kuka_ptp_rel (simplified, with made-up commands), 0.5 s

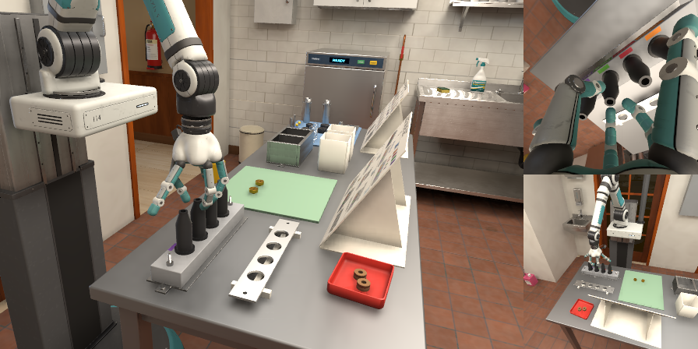R joints 15 24 125 -1 30 -15, 470 -115 991, 0 -1 -100, 100 1 0, 38, tips 0 -27 146, 110 -36 132, 16 22 146, -16 22 146, -113 -37 129. Torso joints 798. Base. Camera 837 -796 1348, -29 89 -36, 94 33 4

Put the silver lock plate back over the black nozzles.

PTP_REL {A1 -3.51, A2 5.48, A3 -13.37, A4 0.90, A5 8.27, A6 2.80}
GRIP(63.9)
SET_thumb({thumb_x 0.0, thumb_y -13.7, thumb_z 0.0})
SET_index({index_x 0.7, index_y -0.3, index_z -0.1})
SET_middle({middle_x 7.7, middle_y 11.2, middle_z -0.2})
SET_ring({ring_x -8.3, ring_y 12.0, ring_z -0.1})
